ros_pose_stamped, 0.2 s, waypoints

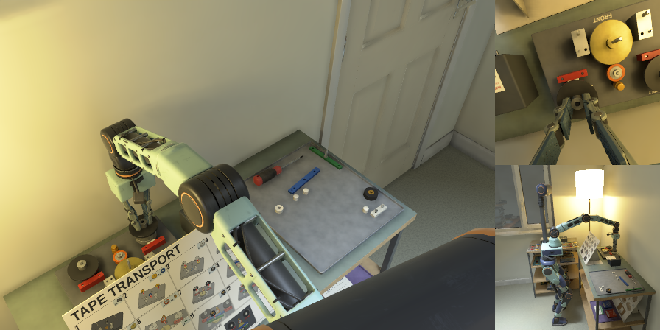R 705 -13 112, 0 0 -100, 3 100 0, 21. Base. Camera -61 278 1056, 55 -46 -70, -65 -76 0
pose: {position: {x: 0.7050, y: -0.0129, z: 0.1124}, orientation: {x: 0.013, y: 1.000, z: -0.002, w: 0.001}}
gripper: {position: 0.0209}
base: {forward: 0.0000, left: 0.0000, turn_left: 0.000}

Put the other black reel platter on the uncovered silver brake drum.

pose: {position: {x: 0.7050, y: -0.0129, z: 0.1084}, orientation: {x: 0.013, y: 1.000, z: -0.001, w: 0.002}}
gripper: {position: 0.0133}
base: {forward: 0.0000, left: -0.0001, turn_left: 0.000}
